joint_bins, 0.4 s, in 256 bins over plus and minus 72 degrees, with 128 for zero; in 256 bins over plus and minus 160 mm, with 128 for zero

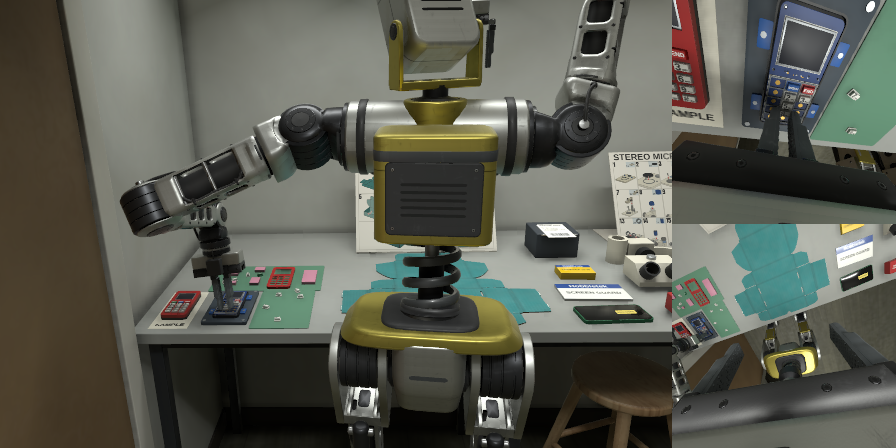R joints 152 16 -111 83 -32 100 -119, 338 -47 554, 0 0 -100, 0 -100 0, 110. L joints -46 60 25 105 71 -81 7, 201 469 32, -15 -13 -98, 14 -98 11, 12. Torso joints 472. Base. Camera -869 4 589, 94 17 -31, 17 -98 -3

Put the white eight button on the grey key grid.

128 128 128 128 128 128 128 255 120 118 136 140 112 135 132 22 127 128 128 128
